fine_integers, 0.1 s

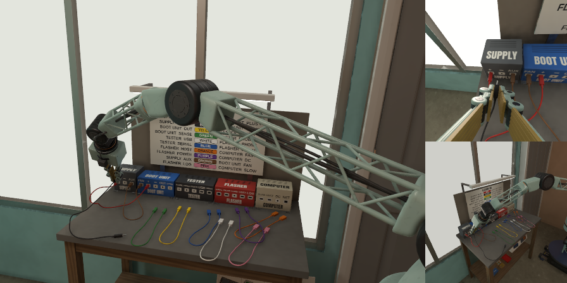R 1040 -688 113, 16 -56 -81, -98 -1 -19, 11. Camera 386 554 694, 16 -94 -28, -98 -18 4
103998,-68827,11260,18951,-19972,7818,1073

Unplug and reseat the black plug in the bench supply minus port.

103665,-71558,8460,18737,-20005,8175,0
